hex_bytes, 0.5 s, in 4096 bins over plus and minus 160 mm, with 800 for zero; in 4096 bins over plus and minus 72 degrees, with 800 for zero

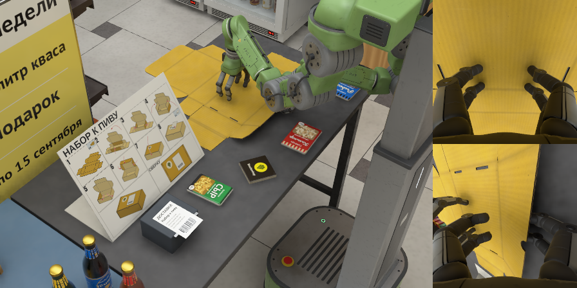R 205 1268 1517, -42 85 33, 67 53 -53, 47, tips 18 -31 131, 18 32 131, -18 32 131, -18 -31 130. L 64 1280 1592, -1 100 1, -62 0 -78, 77, tips 19 46 146, 18 -46 146, -18 -46 146, -18 46 146. Base. Camera 1298, 0 70 71, 100 0 0

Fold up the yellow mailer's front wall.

83F7A97D67F18027FFA49800800800800800800800800800800800800800800800800800800676800800800800800800800800800800800800800800800
